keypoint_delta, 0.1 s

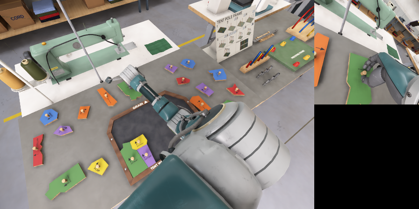R -165 664 528, 0 100 -1, -26 1 97, 22, tips 15 28 124, 24 65 125, 6 66 125, -10 40 66, -21 39 60. Base. Head -44 59. Camera 696, 0 86 51, 100 0 0

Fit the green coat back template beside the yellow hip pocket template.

R500506500498501510503501492t500505500i500495500m500496500r500500500l500500499 B500500500
